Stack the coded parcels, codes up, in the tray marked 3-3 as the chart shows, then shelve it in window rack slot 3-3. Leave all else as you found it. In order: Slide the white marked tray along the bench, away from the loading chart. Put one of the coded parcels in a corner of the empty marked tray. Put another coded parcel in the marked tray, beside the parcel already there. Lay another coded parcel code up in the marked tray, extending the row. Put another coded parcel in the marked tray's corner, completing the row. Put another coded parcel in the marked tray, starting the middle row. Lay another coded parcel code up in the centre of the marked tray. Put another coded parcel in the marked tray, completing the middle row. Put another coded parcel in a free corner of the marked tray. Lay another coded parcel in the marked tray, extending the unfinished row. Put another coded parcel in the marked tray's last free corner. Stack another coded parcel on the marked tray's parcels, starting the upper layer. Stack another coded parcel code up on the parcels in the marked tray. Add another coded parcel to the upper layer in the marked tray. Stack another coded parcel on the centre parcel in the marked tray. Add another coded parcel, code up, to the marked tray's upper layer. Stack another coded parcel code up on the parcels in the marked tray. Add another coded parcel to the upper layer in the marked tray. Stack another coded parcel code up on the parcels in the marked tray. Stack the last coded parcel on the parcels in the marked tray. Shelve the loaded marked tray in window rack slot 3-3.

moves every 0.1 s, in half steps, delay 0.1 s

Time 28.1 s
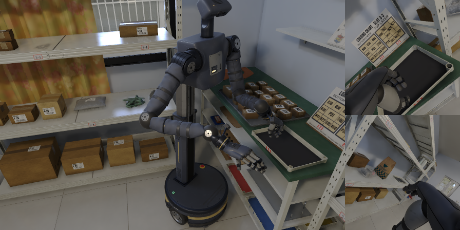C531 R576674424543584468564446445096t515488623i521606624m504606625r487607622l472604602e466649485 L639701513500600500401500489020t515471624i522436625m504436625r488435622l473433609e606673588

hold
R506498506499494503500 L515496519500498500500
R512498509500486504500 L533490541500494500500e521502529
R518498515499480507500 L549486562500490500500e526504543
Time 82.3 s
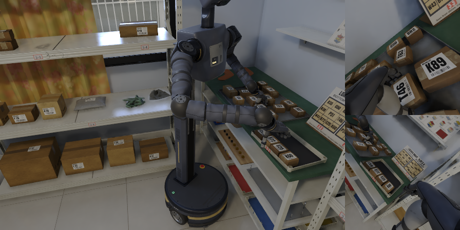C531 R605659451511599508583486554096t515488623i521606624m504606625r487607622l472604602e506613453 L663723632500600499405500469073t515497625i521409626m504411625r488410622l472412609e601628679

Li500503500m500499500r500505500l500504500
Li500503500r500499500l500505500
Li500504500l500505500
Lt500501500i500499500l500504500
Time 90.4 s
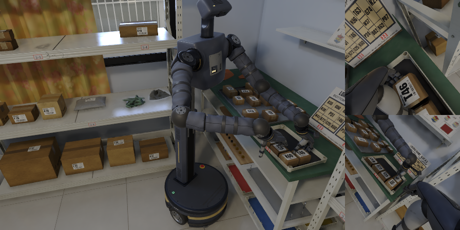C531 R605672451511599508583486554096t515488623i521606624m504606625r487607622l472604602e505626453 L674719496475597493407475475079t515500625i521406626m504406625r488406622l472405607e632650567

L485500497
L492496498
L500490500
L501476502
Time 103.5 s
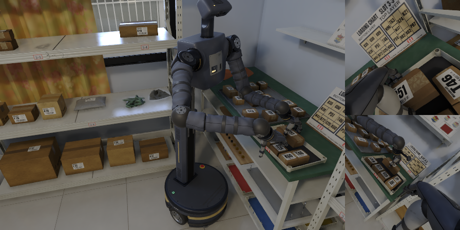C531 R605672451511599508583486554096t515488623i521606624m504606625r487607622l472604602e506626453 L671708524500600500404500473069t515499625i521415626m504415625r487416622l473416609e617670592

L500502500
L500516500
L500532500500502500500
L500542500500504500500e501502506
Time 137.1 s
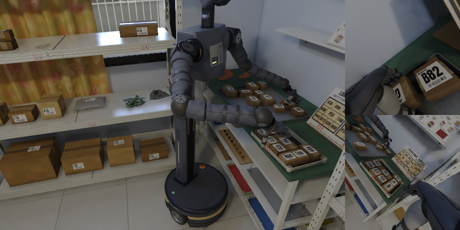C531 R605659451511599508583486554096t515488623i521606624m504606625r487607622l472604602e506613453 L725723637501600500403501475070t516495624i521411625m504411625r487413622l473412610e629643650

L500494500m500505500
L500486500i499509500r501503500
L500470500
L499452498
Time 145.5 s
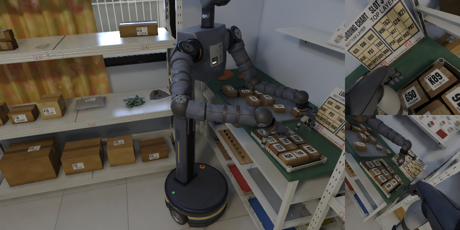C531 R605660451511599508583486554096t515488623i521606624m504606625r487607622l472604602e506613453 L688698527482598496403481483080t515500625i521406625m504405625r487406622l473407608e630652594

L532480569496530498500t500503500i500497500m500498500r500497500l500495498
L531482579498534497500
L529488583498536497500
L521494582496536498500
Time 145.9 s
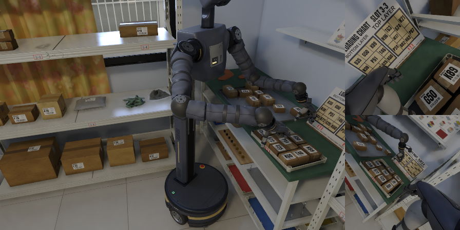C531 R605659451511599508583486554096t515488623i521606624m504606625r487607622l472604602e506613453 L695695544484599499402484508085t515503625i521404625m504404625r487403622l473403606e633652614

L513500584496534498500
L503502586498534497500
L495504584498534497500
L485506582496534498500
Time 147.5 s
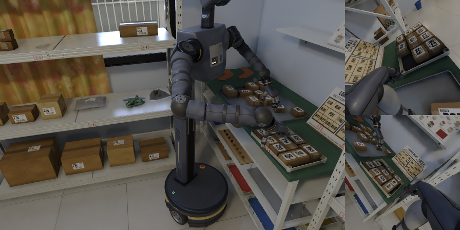C531 R605659451511599508583486554096t515488623i521606624m504606625r487607622l472604602e506613453 L662701604496600502459497591085t515503625i521403625m504404625r487403622l473402606e620611682

L421520540499534498500e463482521
L425520538499534498500e446502519
L431520532498530497500e432514518
L445518524498524497500e434524510
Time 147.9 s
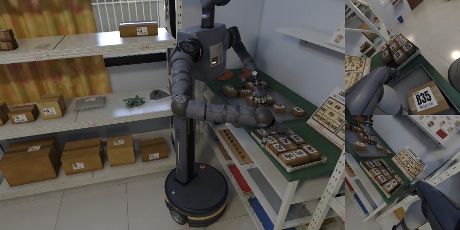C531 R605659451511599508583486554096t515488623i521606624m504606625r487607622l472604602e506613453 L645705613499600501482499598085t515503625i521403625m504404625r487403622l473402606e613605687

L462512515499518498500e447524505
L483506507e472516500
L497502502
hold
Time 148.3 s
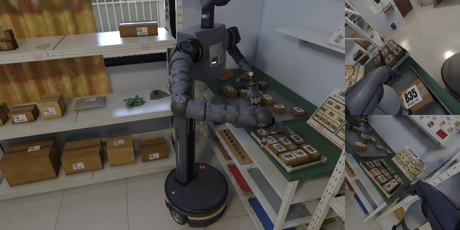C531 R605659451511599508583486554096t515488623i521606624m504606625r487607622l472604602e506613453 L638707616500600500493500600085t515503625i521403625m504404625r487403622l473402606e601610688

hold
L499520498
L496538498
L499546498
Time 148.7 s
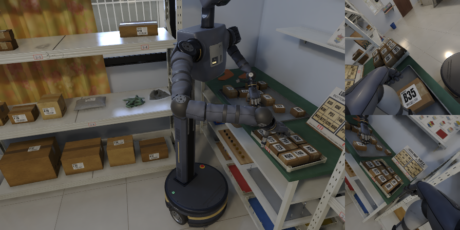C531 R605659451511599508583486554096t515488623i521606624m504606625r487607622l472604602e506613453 L638712615500600500493500600085t515503625i521403625m504404625r487403622l473402606e601613687

L500546500
L500542500
L499534498
L500522500
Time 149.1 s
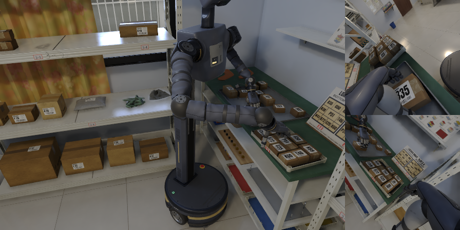C531 R605659451511599508583486554096t515488623i521606624m504606625r487607622l472604602e506613453 L638721615500600500493500600085t515503625i521403625m504404625r487403622l473402606e600621684

L498510501
L498504501
hold
hold
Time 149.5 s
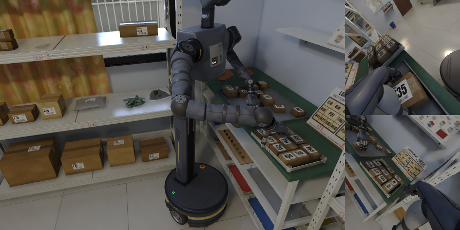C531 R605659451511599508583486554096t515488623i521606624m504606625r487607622l472604602e506613453 L638723615500600500492500600085t515503625i521403625m504404625r487403622l473402606e600622683

Lt500497500i500505500m500505500r500504500l500503502
Lt500496500l500504502
Li500506500m500505500r500504500
Lt500496500i500506500m500505500r500505500
Lt500496500i500506500m500505500l500504501
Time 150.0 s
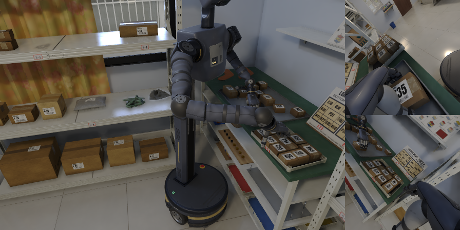C531 R605659451511599508583486554096t515488623i521606624m504606625r487607622l472604602e506613453 L638723615500600500492500600074t515499625i521410625m504409625r487408622l473406607e600622683

Li500506500m500505500r500505500l500504502
Lt500501500i501500500m500501500r500505500l500504501
Lt500495500i500502500r500506500l500506501
Lt500488500i500505500m500501500
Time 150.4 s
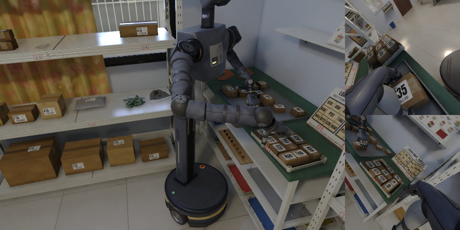C531 R605659451511599508583486554096t515488623i521606624m504606625r487607622l472604602e506613453 L638723615500600500493500600072t515499624i521413625m504412625r487413622l473412609e600622683

Lt501483500i500508500m500503500r500501500
Ll500501500
L500494500t499484500i500510500m500505500r500501500
L500486500
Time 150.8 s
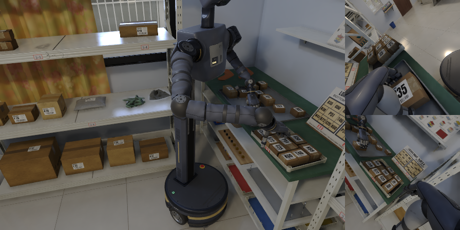C531 R605659451511599508583486554096t515488623i521606624m504606625r487607622l472604602e506613453 L638722615500600500492500600069t516497624i521413625m504413625r487413622l473414609e600621683

L502468499
L504452495500496500500i500509500
L512448481500484500500
L522450467500472500500
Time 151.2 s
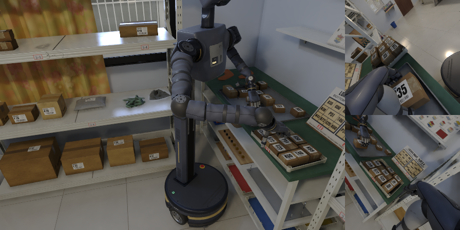C531 R605659451511599508583486554096t515488623i521606624m504606625r487607622l472604602e506613453 L638715614500600500490500599069t515497624i521414625m504413625r487413622l473414609e601617686

L528462456500466500500
L530476455500464500500
L532482454500462500500
L530486455500462500500
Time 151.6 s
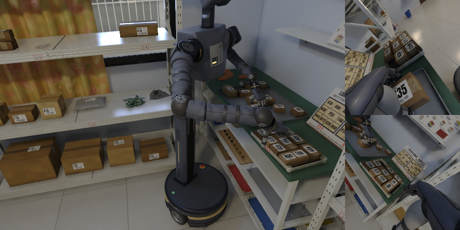C531 R605659451511599508583486554096t515488623i521606624m504606625r487607622l472604602e506613453 L645707605500600500465500594069t515497624i521414625m504413625r487413622l473414609e597620684

L531488457500462500500
L530490455500462500500
L532490454500462500500
L532490454499464498500
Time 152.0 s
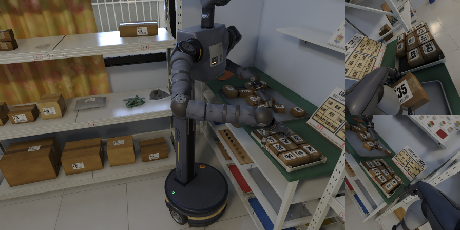C531 R605659451511599508583486554096t515488623i521606624m504606625r487607622l472604602e506613453 L653705594499600500436499577069t515497624i521414625m504413625r487413622l473414609e583642669

L530492455499464498500t498484500r501502500
L528494456500462500500
L530496455500462500500
L530498455502464499500e507540427
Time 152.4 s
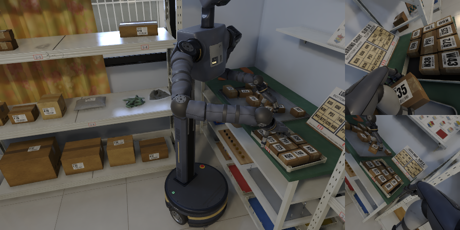C531 R605659451511599508583486554096t515488623i521606624m504606625r487607622l472604602e506613453 L659703584500600499417500555069t514497624i521414625m504413625r488413622l473414609e578655649

L530498455502464499500e528528447
L531500457500464500500e534522451
L531502457500464500500e539520451
L530502455500462500500e543518450
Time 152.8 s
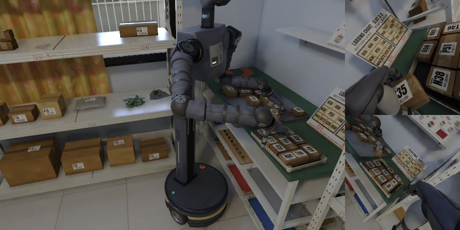C531 R605659451511599508583486554096t515488623i521606624m504606625r487607622l472604602e505613453 L666703574499600500405499530069t514497624i521414625m504413625r488413622l473414609e585661638

L530504455500462500500e546514451
L530504455500464500500e550510451
L533506456500464500500e552508450
L531510457500464500500e554504449
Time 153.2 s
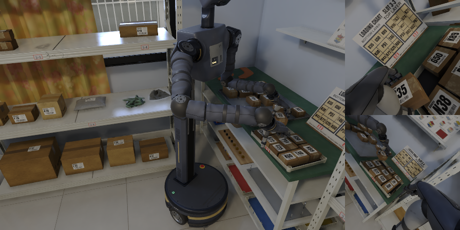C531 R605660451511599508583486554096t515488623i521606624m504606625r487607622l472604602e505613453 L673705564499600500400499501068t514497624i521414625m504413625r488413622l473414609e596664626

L529512458500464500500e550500446
L527512462502468499500e544498448
L520510470500476500500e534498458
L511508480500482500500t500484500i500508500e523498471
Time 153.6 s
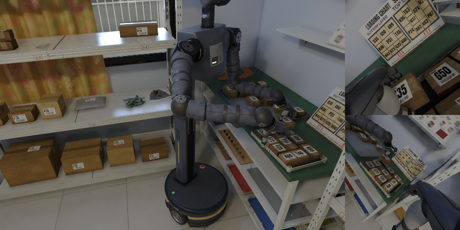C531 R605660451511599508583486554096t515488623i521606624m504606625r487607622l472604602e506613453 L679707556500600500403500477068t514497624i521414625m504413625r488413622l473414609e606663615

L506504490
hold
hold
hold
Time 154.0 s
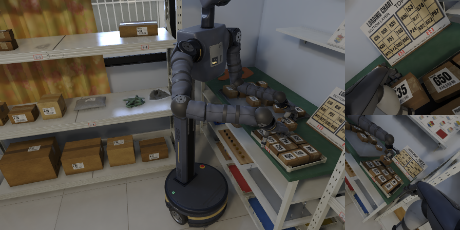C531 R605659451511599508583486554096t515488623i521606624m504606625r487607622l472604602e506613453 L680708555500600500404500473069t514497624i521414625m504413625r488413622l473414609e607663613

L500516500e509496511
L502534499499502498500e519494517
L502544499e510496510
L500546500
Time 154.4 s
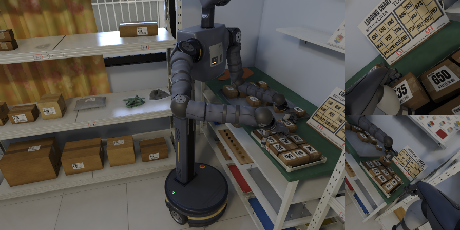C531 R605659451511599508583486554096t515488623i521606624m504606625r487607622l472604602e506613453 L680714554500600500403500474069t514497624i521414625m504413625r488413622l473414609e610662615

L500540500
L498532501
L498522501
L500516500t501488500i500506500m500503499r500501500
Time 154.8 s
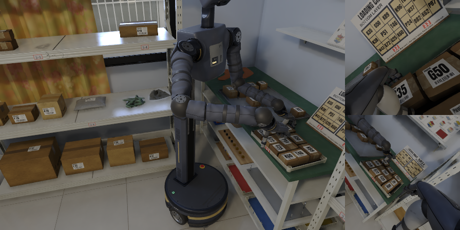C531 R605659451511599508583486554096t515488623i521606624m504606625r487607622l472604602e506613453 L680722555500600500403500474069t514497624i521414625m504413625r488413622l473414609e609663614

L500508500t500496500i500502500m500501500
Lt500501500i500499500m500499500r500499500l500499500
Lt499502500i500498500m500498500r500497500l501501500
Lt500503500i500496500m500496500r500496500l500496500
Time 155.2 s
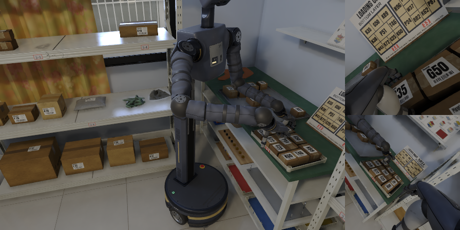C531 R605659451511599508583486554096t515488623i521606624m504606625r487607622l472604602e506613453 L680723554501600500403501474071t515499624i521413625m504413625r488413622l473414609e609663614

Lt500503500i500495500m500495500r500495500l500496500
Lt500503500r500497500
Lt500504500m500495500l500498499
Lt500504500m500494500
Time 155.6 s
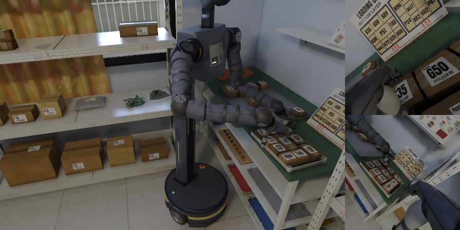C531 R605659451511599508583486554096t515488623i521606624m504606625r487607622l472604602e506613453 L680723554501600500403500474075t515500625i521408625m505412625r488408622l473410609e609663614

Lt500504499m500493500
L501500502499500503500t500505499
L504492502497498511500m500492501l499497499
L506486506495498519500m500492501
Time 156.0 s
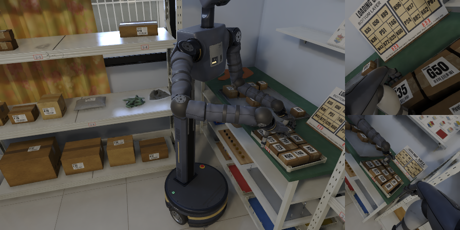C531 R605659451511599508583486554096t515488623i521606624m504606625r487607622l472604602e506613453 L680722555499600499403498474078t515501625i521408625m505409625r488408622l474412609e609663614

L507482505493500525500t500504499m500499500
L505480504492502523500m500503500
L497486499496502514500t500501500m500504500
L490494499498500505500t500497501i500498500m500501500r500498500l499494498
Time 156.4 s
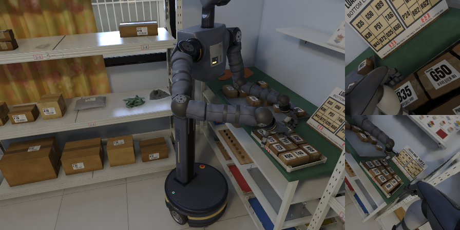C531 R605659451511599508583486554096t515488623i521606624m504606625r487607622l472604602e506613453 L680718555482598495405481475084t514506624i521408625m505406626r488408622l473411609e613661614

L489498497t500495501
L489500497
L489500497m499500500l500498499
L490500499
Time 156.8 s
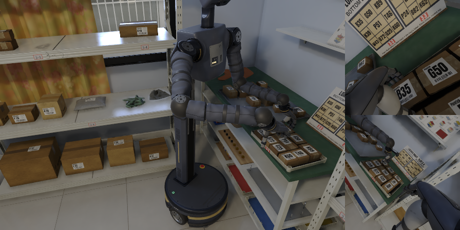C531 R605659451511599508583486554096t515488623i521606624m504606625r487607622l472604602e506613453 L678718555481598494405480475081t515501625i521406625m505406626r488406622l472405607e612662614

L496496500t500499500
L503492501
hold
L502496499
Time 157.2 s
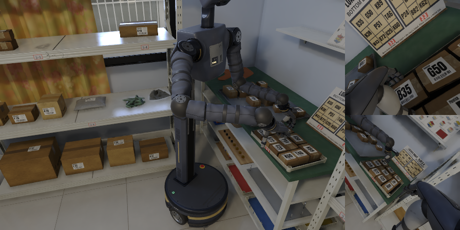C531 R605659451511599508583486554096t515488623i521606624m504606625r487607622l472604602e506613453 L677717555481598494405480475079t515500625i521406625m504406626r488406622l473407608e611662614

hold
hold
L500480512
L499462526502500499500e503498530
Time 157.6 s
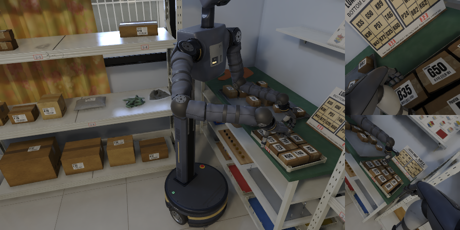C531 R605660451511599508583486554096t515488623i521606624m504606625r487607622l472604602e506613453 L677715555481598494405480475079t515500625i521406625m504406626r488406622l473407608e611662615

L500462557501500497500
L498474586501502497500t500503500i500497500m500497500r500497500l499495498
L498480602501502497500
L498482607r500497500
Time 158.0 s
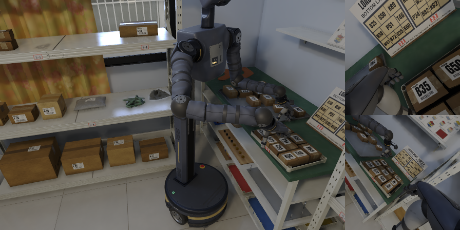C531 R605660451511599508583486554096t515488623i521606624m504606625r487607622l472604602e506613453 L677709569483598495405483475082t515502625i521404625m504405626r488405622l473405607e610661626

L500486606501500497500
L500488606502502496500
L500490606502502496500
L498492607e471460583
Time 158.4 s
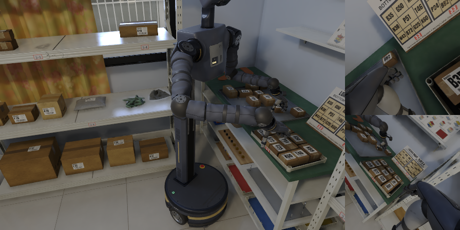C531 R605659451511599508583486554096t515488623i521606624m504606625r487607622l472604602e506613453 L677706596486599496404485476085t515503625i521403625m504403626r488403622l472402606e602655650

L498492607501500497500
L498492607500502496500
L498492607501502497500
L498492607502500496500
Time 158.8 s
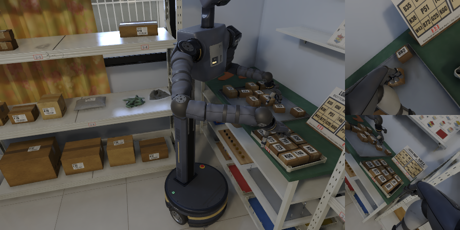C531 R605659451511599508583486554096t515488623i521606624m504606625r487607622l472604602e506613453 L677704620488599496403488477085t515503625i521403625m504403626r488403622l472402606e595644666

L499494604502500496500
L500496606501502497500
L498496607501502497500e473448545
L498496607502500496500e474448540
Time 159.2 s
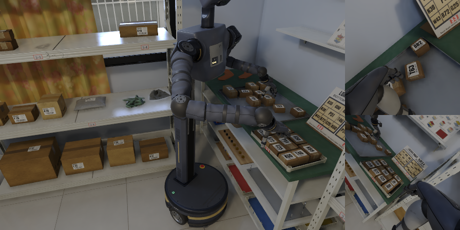C531 R605660451511599508583486554096t515488623i521606624m504606625r487607622l472604602e506613453 L677703644490600497403490478085t515503625i521403625m504403626r488403622l472402606e588633676

L498498607502500496500
L498498607500502496500e473466522
L498498607500502496500e468490504
L498498607502500496500e470508492
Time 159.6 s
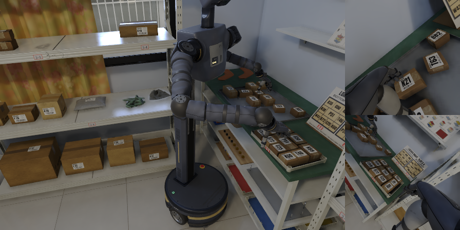C531 R605660451511599508583486554096t515488623i521606624m504606625r487607622l472604602e506613453 L677702665493600498403493479085t515503625i521403625m504403626r488403622l472402606e584626681

L498500607502500496500e477516488
L498500607e488520486
L498502607502502496500e500512491
L498504607e510510494
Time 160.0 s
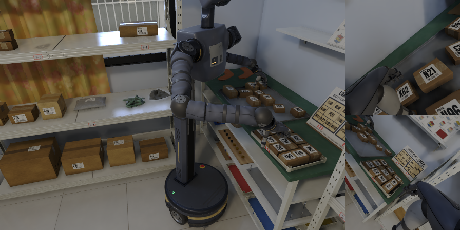C531 R605659451511599508583486554096t515488623i521606624m504606625r487607622l472604602e506613453 L677702691496600499402496479085t515503625i521403625m504403626r488403622l472402606e579629679

L498504607502502496500e520500503
L499506604e530492508
L499508599502502496500
L500508590
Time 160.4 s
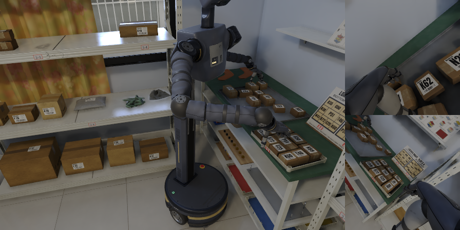C531 R605659451511599508583486554096t515488623i521606624m504606625r487607622l472604602e506613453 L676703712498600499402498480085t515503625i521403625m504403626r488403622l472402606e583629680

L498506570
L499506547502500499500
L499504523
L499500507502500499500
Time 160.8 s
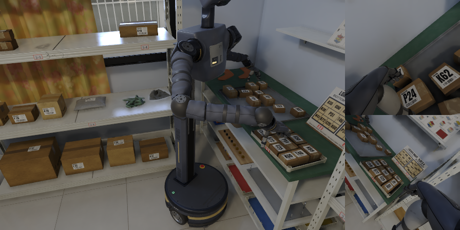C531 R605659451511599508583486554096t515488623i521606624m504606625r487607622l472604602e506613453 L676705726499600499402499481085t515503625i521403625m504403626r488403622l472402606e593629680

hold
hold
L500520500
L502538499
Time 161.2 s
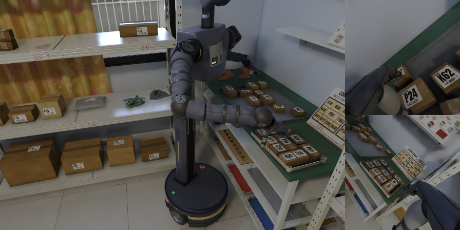C531 R605659451511599508583486554096t515488623i521606624m504606625r487607622l472604602e506613453 L676706726500600500402500481085t515503625i521403625m504403626r488403622l472402606e594630679

L502546499
L501546502
L500542500
L499534498
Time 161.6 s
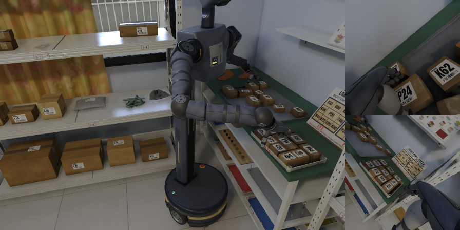C531 R605659451511599508583486554096t515488623i521606624m504606625r487607622l472604602e506613453 L677716726500600500402500481085t515503625i521403625m504403626r488403622l472402606e601634675

L500522500
L501512502
hold
hold
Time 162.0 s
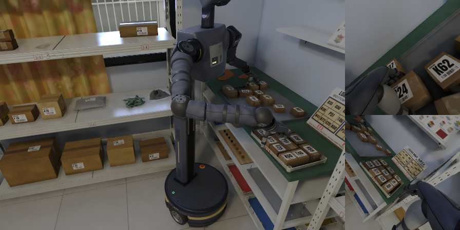C531 R605659451511599508583486554096t515488623i521606624m504606625r487607622l472604602e506613453 L677720726500600500402500481085t515503625i521403625m504403626r488403622l472402606e605635673

Lt500497500i500504500m500504500r500503500l500503502
Lt500496500i500505500r500504500l500504502
Li500505500m500504500r500504500
Lt500497500i500505500m500505500r500504500
